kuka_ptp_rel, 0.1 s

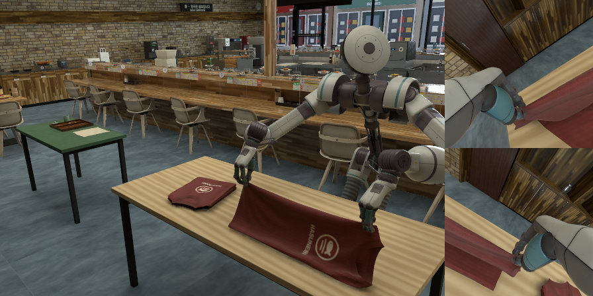R joints 71 36 -37 102 33 -86 37, 814 -209 217, 0 0 -100, 100 -1 0, 0, tips 23 50 153, 31 67 155, 4 58 153. L joints 73 54 -40 95 50 -70 27, 820 394 216, 0 0 -100, -100 1 0, 0, tips 22 -45 154, 31 -63 155, 6 -65 154. Torso joints 451. Base. Camera 2020 899 909, -66 -69 -30, -71 70 -4

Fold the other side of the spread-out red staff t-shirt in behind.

R: PTP_REL {A1 -0.16, A2 0.10, A3 0.03, A4 0.20, A5 -0.02, A6 0.01, A7 0.08}
L: PTP_REL {A1 -0.17, A2 0.13, A3 0.03, A4 0.23, A5 -0.02, A6 0.03, A7 0.13}
L: GRIP(0.3)
